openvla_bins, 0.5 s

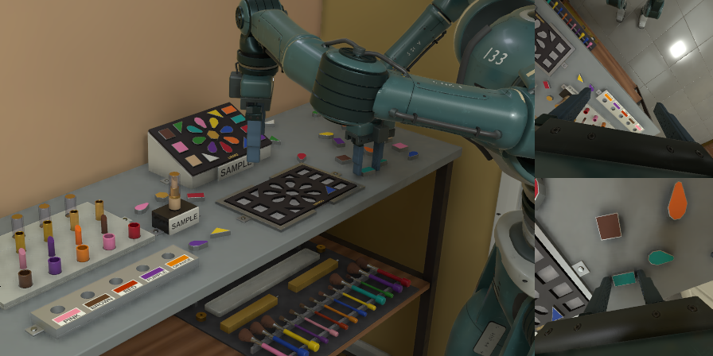R 230 -26 2021, -4 91 41, 82 -21 54, 46. L -19 -62 1441, -4 91 42, -6 42 -91, 110. Base. Camera 1672, 3 -91 -42

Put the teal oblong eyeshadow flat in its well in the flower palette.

128 128 128 128 128 128 88 128 128 128 128 128 128 255 128 128 128
